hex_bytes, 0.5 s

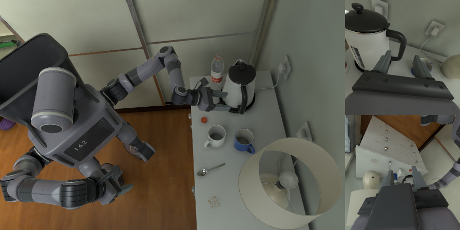R -273 763 154, 29 90 32, -68 -4 73, 50. L 112 872 500, 92 40 3, 7 -9 -99, 60. Camera 1843, -12 88 46, 99 13 0

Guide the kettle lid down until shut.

done
